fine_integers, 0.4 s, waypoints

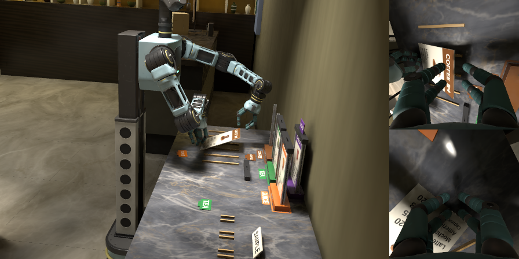R 231 45 19, 1 1 -100, -74 67 0, 14, tips 18 -15 131, 19 15 131, -19 15 131, -19 -13 130. L 456 80 121, -36 -1 -93, 93 2 -36, 30, tips 19 23 131, 19 -23 131, -19 -23 131, -19 23 131. Base. Camera 399 -1898 782, -9 94 -34, 99 11 5
23120,4485,1900,-12637,28653,65,1353,1816,-1486,13134,1857,1487,13105,-1857,1509,13125,-1857,-1264,13013,45621,8017,12121,-20048,-20431,3788,2970,1874,2293,13106,1857,-2297,13112,-1857,-2299,13118,-1857,2276,13107,0,0,0

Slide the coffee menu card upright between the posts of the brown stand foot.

23207,4434,1735,-12644,28687,83,1329,1820,-1422,13109,1857,1544,13090,-1857,1548,13103,-1857,-2210,13311,44947,7969,9358,-20198,-20425,3568,2946,1874,2298,13103,1857,-2304,13107,-1857,-2309,13113,-1857,2285,13101,25,-40,-3
